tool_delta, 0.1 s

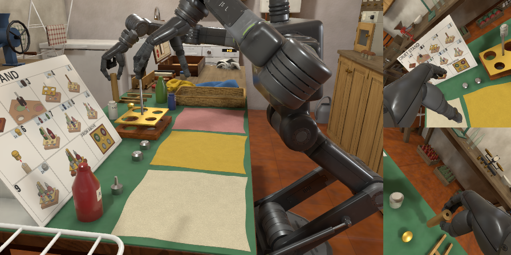R -314 252 1228, 0 100 1, -98 0 -20, 16, tips 15 31 124, 24 64 125, 6 60 124, -10 41 57, -21 40 52. L -70 149 769, 0 100 0, 100 0 3, 96, tips 15 12 123, 21 -106 124, 4 -106 125, -13 -107 122, -28 -104 102. Base. Camera 385, 0 36 93, 100 0 0

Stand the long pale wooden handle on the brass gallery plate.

R499500465500500500485t502515496i498491497m500496499r499500500l500500500 L500500500500500500500
